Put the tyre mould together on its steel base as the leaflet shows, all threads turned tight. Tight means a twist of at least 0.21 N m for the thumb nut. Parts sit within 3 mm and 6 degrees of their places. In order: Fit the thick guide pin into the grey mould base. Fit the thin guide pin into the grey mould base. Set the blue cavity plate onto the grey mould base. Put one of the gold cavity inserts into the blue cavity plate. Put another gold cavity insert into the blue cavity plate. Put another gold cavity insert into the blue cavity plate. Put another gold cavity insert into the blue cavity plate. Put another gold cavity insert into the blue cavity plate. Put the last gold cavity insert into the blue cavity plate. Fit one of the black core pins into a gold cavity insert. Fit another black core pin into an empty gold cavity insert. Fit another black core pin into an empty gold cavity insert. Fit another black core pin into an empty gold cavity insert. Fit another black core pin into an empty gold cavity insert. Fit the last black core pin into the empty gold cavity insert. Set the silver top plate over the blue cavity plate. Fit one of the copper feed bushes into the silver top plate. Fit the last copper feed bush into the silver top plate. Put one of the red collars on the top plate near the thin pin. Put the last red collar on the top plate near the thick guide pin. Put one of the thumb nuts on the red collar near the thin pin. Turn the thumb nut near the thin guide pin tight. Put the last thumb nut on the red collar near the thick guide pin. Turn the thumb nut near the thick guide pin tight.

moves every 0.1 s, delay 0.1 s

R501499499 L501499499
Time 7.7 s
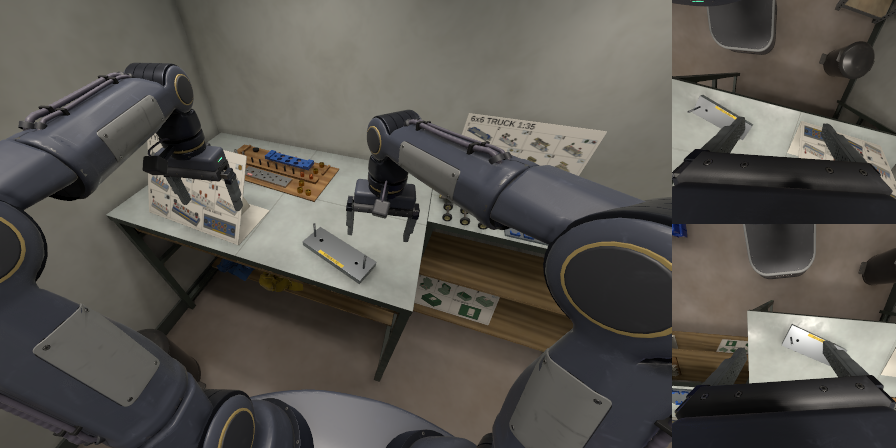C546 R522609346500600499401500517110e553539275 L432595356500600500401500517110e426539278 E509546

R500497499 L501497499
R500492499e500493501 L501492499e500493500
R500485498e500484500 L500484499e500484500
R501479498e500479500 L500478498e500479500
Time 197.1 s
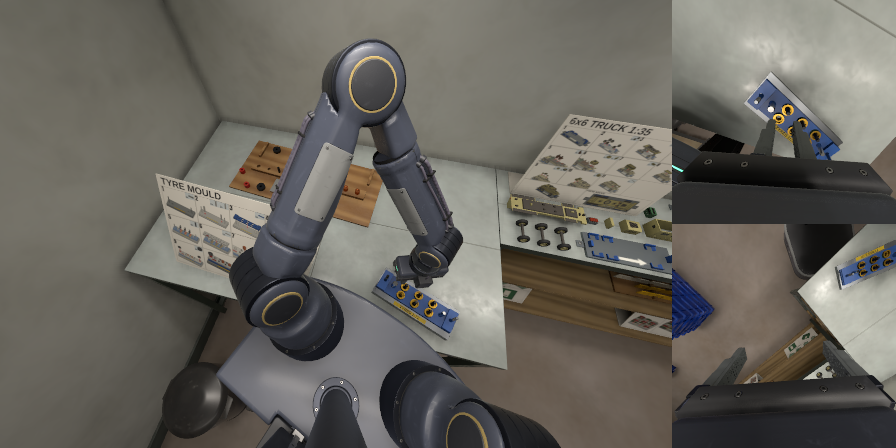C562 R638609246500600500438500579110e574533203 L545673302500600500600500508024e506555330 E535561

L461499540500499501500
L462499539500498501500
L463500539500498500500
L463500539
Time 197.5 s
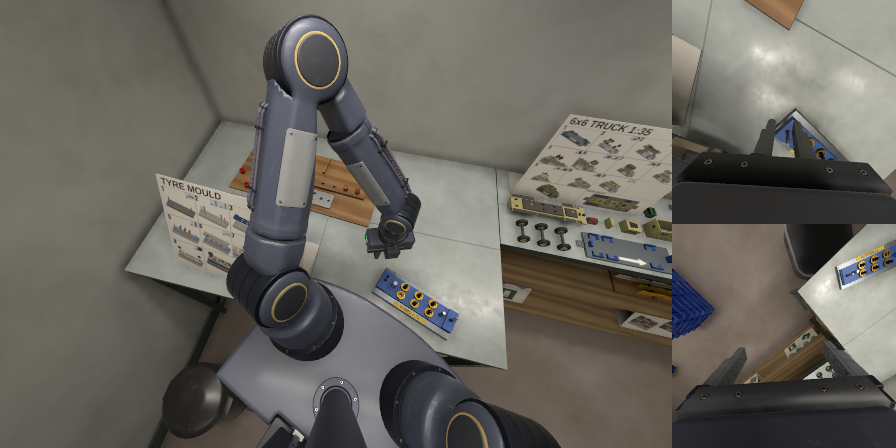C562 R638609246500600500438500579110e574533203 L529673320500600500599500510024e488552337 E535561

L462499540500499500500
L462499540501498500500
L463500539
L463500539500499500500
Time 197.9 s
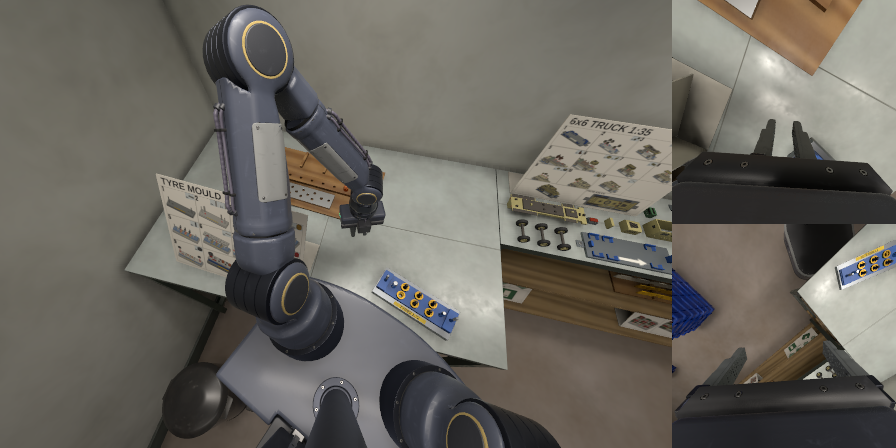C562 R638609246500600500438500579110e575533203 L513673337500600500599500513024e470550338 E535561

L463499539500499500500
L464499539500498501500
L463499539
L463499540501499500500
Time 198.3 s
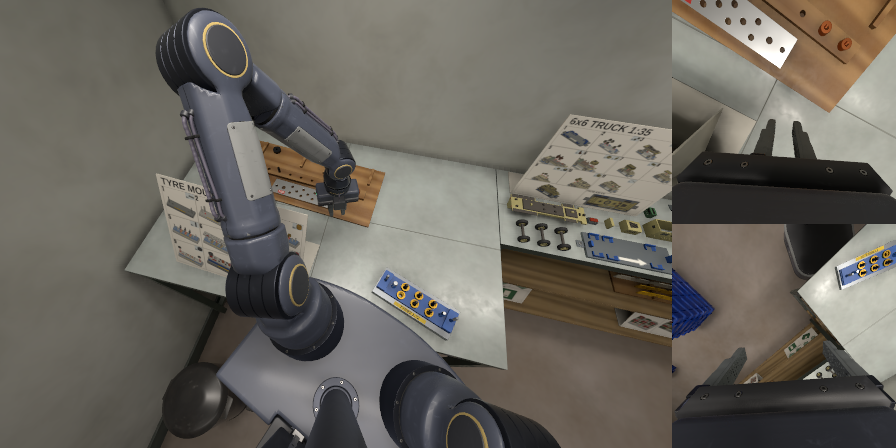C562 R638609246500600500438500579110e575533203 L497673355500600500599500515024e456551337 E535561

L462499540501499500500e475508500
L462499539500499500500
L463499539500499500500
L463499540501499500500
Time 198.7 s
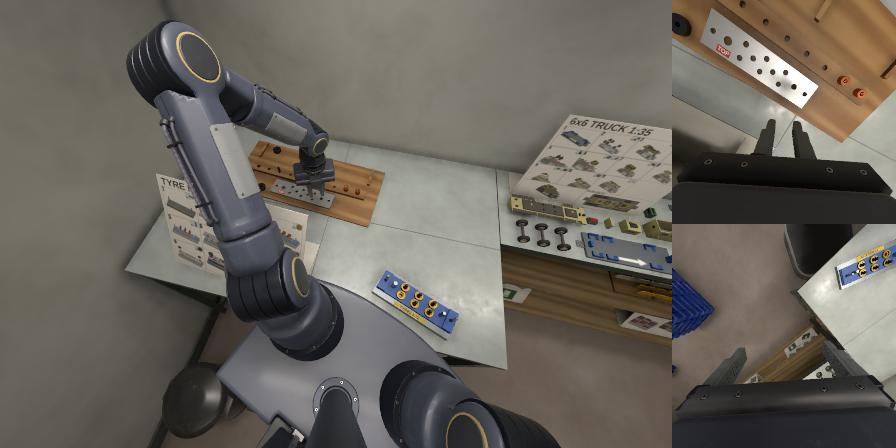C562 R638609246500600500438500579110e575533203 L481673372500600500599500517024e445554337 E535561

L464500539501498500500
L464500539
L464499538500499500500
L464499538
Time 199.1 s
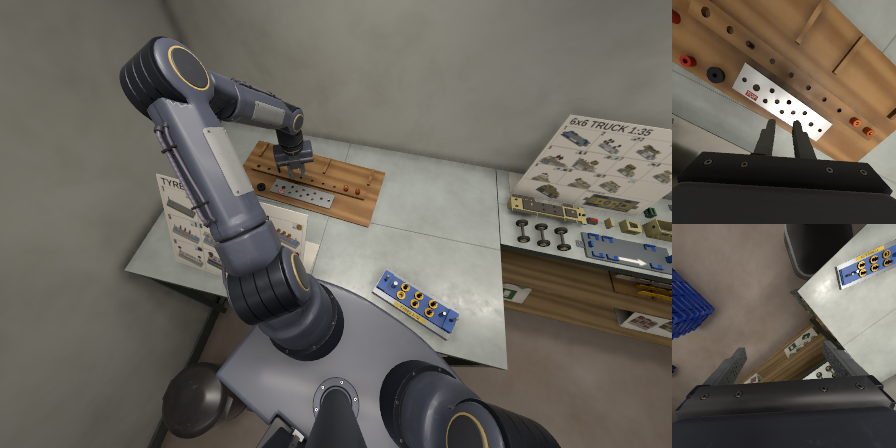C562 R638609246500600500438500579110e575533202 L465673390500600500598500519024e438560339 E535561

L464501538
L465506537501499501500
L470514532
L477522524500499500500
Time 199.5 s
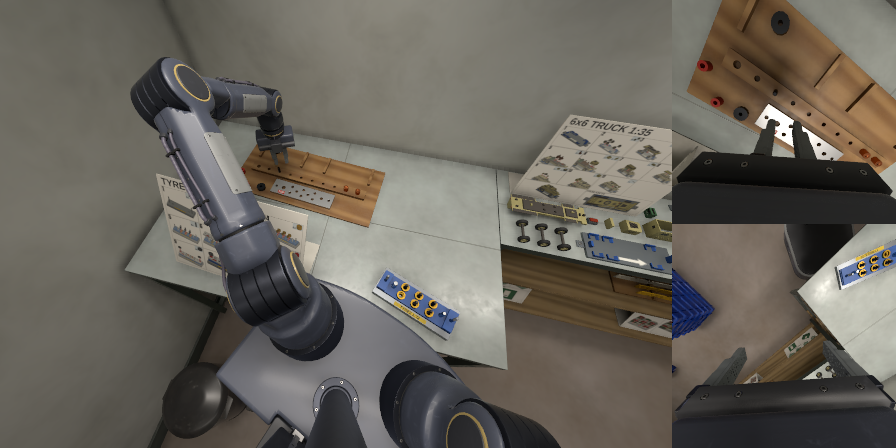C562 R638609246500600500438500579110e575533202 L450675406500600500598500520024e434570344 E535561

L487528513
L495530505
L499526501
L500520499
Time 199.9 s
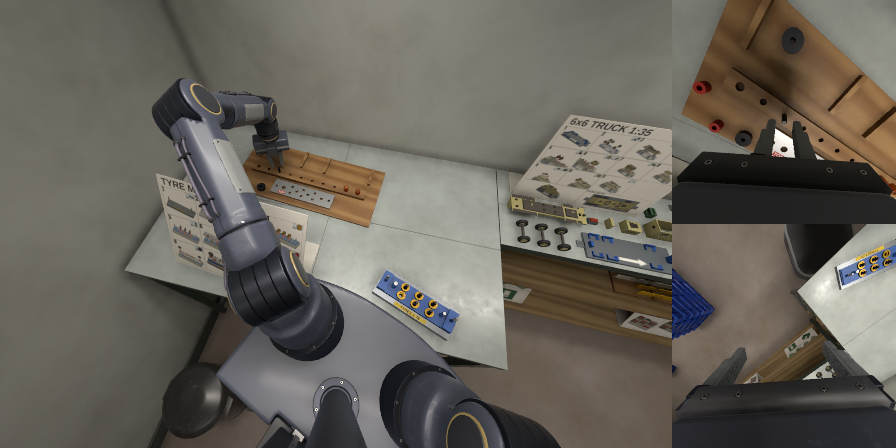C562 R638609246500600500438500579110e575533202 L445687412500600499598500520024e432581349 E535561

L500512499
L500507499
hold
hold
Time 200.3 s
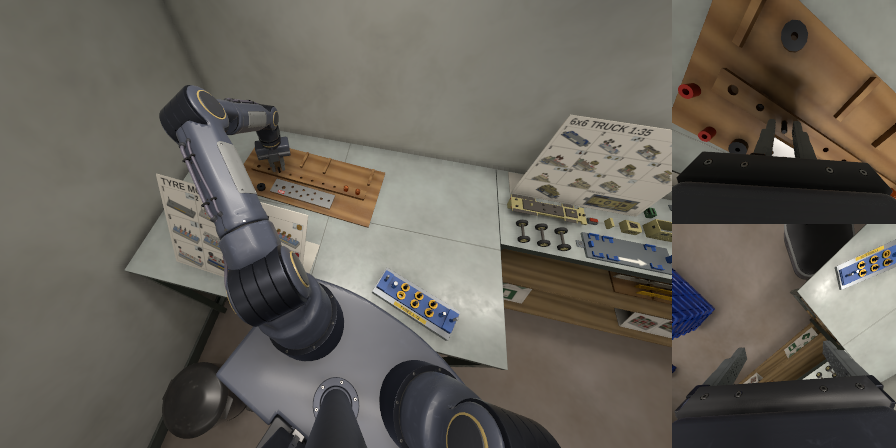C562 R638609246500600500438500579110e575533202 L445692412500600500598500520024e432586351 E535561

hold
hold
hold
L501499498
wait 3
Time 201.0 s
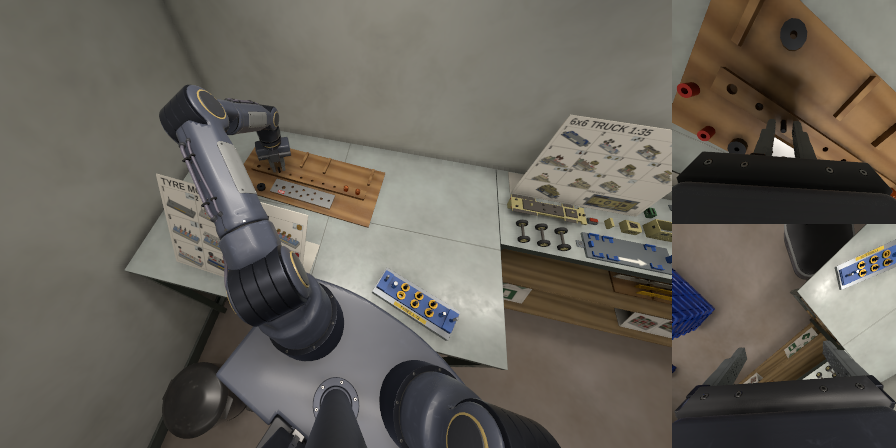C562 R638609246500600500438500579110e575533202 L446692412500600500598500520024e433585351 E535561

L500498499500500500476
hold
L500499499
hold
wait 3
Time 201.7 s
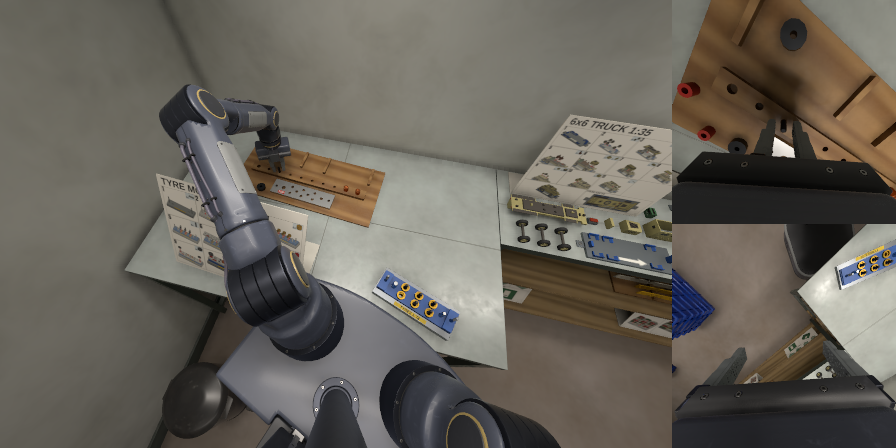C562 R638609246500600500438500579110e575533202 L446692412500600500598500520024e433585351 E535561

hold
hold
hold
hold
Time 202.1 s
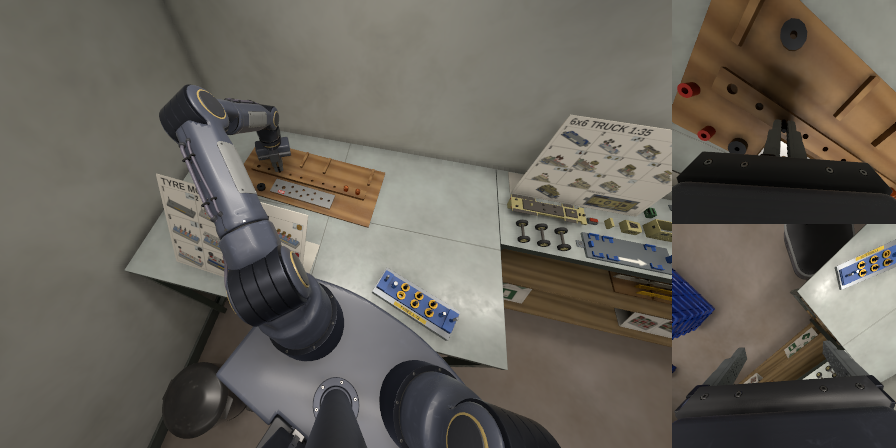C562 R638609246500600500438500579110e575533202 L446692412500600500598500520008e433585351 E535561

hold
L500492499
L500482499
L502468497
L505457493
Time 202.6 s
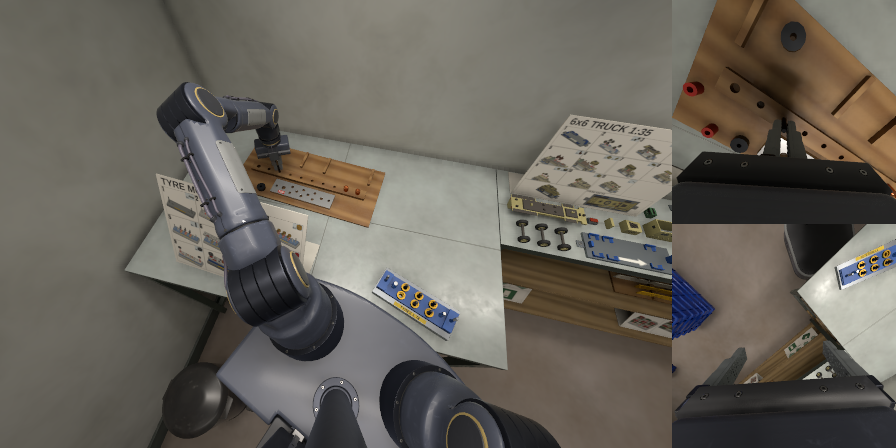C562 R638609246500600500438500579110e575533202 L446689412500600500598500521008e433583350 E535561

L512455485
L519462477500501500500
L527474468
L533486461500502500500
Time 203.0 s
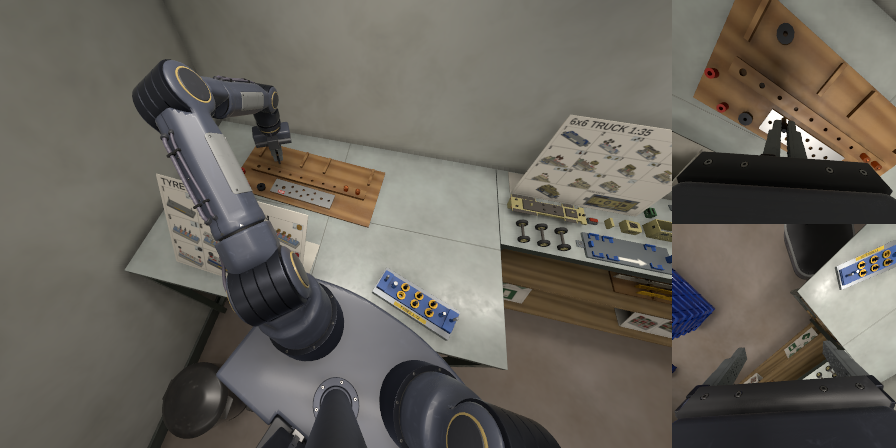C562 R638609246500600500438500579110e575533202 L450672406500600500598500520008e434569343 E535561

L534495458e506479485
L534498458499502500500
L534499458499502500500
L536500458500502499500
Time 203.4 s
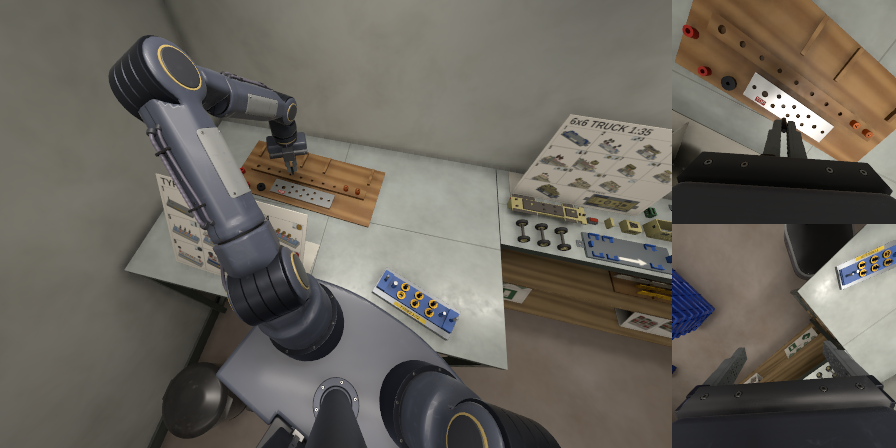C562 R638609246500600500438500579110e575533202 L465668389499600500598501517008e437558336 E535561

L536500457500502499500
L535499457500503500500
L535499457500503500500
L535500458500503500500
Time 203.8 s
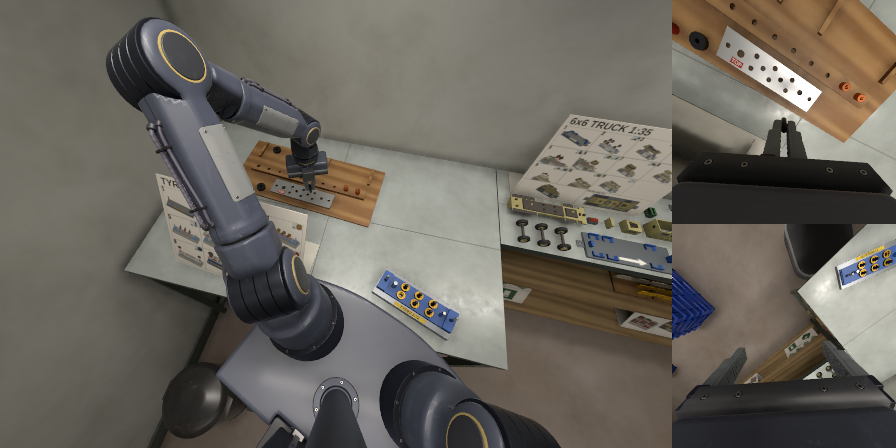C562 R638609246500600500438500579110e575533202 L481668370500600501599500514008e443551333 E535561

L535500458
L536500458499502499500
L535499457499503499500
L535499457500503500500
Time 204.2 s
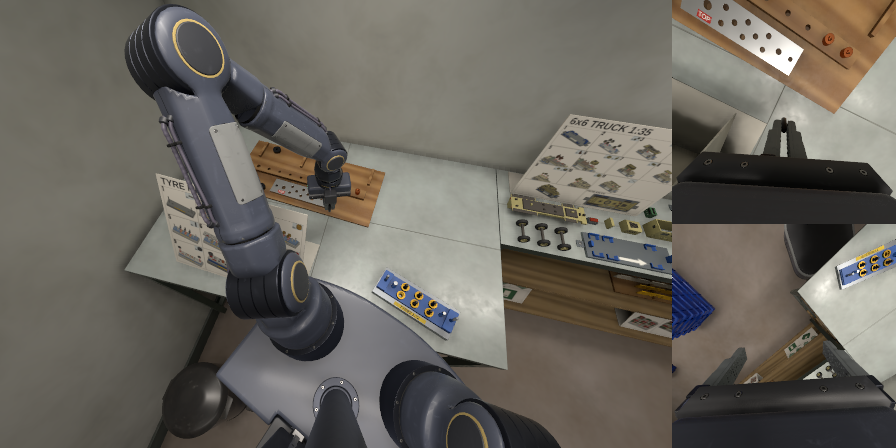C562 R638609246500600500438500579110e575533203 L496668352500600501599500510008e451548332 E535561

L535500458500502500500
L535500458500502500500
L535500458500503499500
L535500458
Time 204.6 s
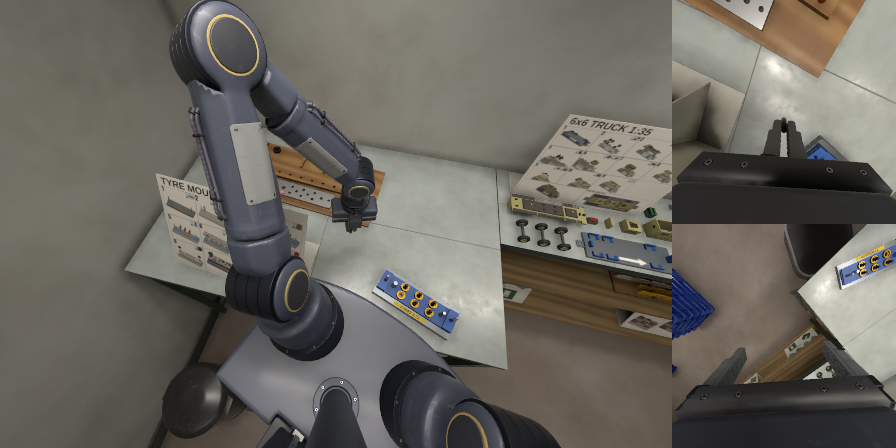C562 R638609246500600500438500579110e575533203 L511668334499600501600501506008e464548334 E535561

L534500458499502500500
L534500458499502500500
L535500458500502500500e544507499
L535501459500502500500
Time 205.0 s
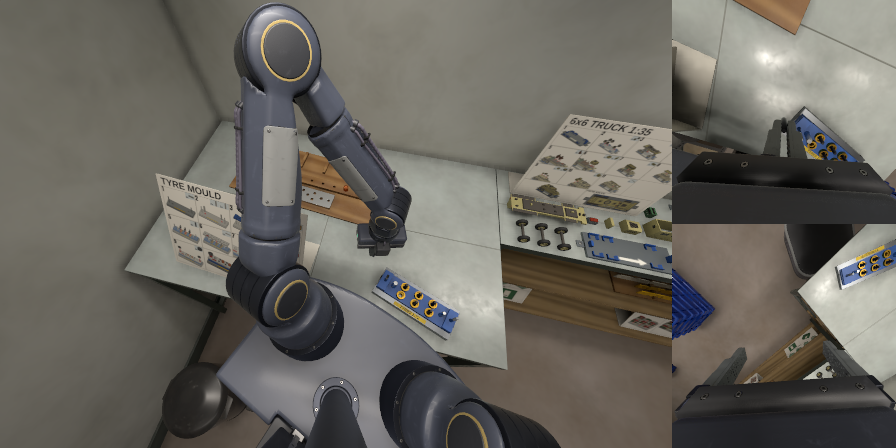C562 R638609246500600500438500579110e574533203 L527668315499600500600501502008e482549335 E535561

L533507461
L530515463500501499500
L522526473500501499500
L514533483
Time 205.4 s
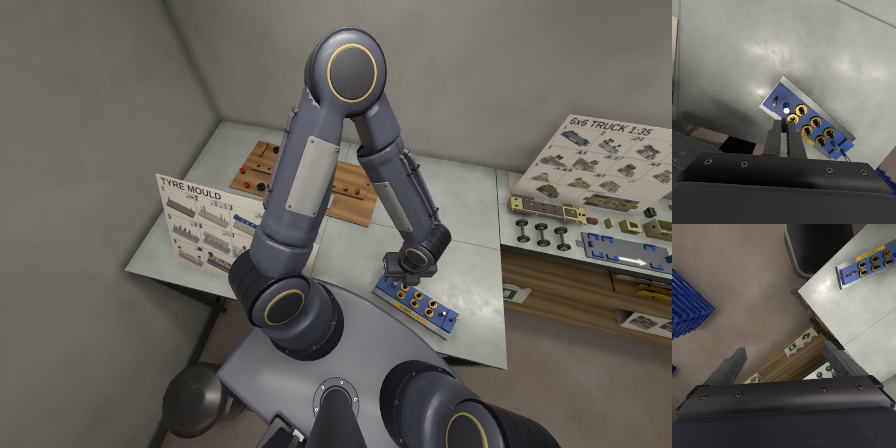C562 R638609246500600500438500579110e574533203 L541672298499600501600501500008e503554331 E535561

L506530492
L500519497
L498509499
hold
